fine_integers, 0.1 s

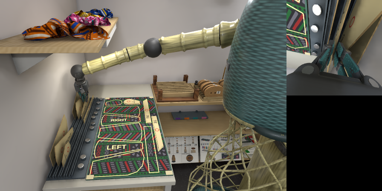R 1028 -195 887, 11 -26 -96, 95 30 2, 12. Base. Camera 374 756 1490, 21 -86 -47, -97 -24 1
102753,-19532,88724,17110,23303,-2186,1197,0,0,0

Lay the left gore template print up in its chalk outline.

102555,-19525,88084,17112,23306,-2185,1200,0,-1,-1
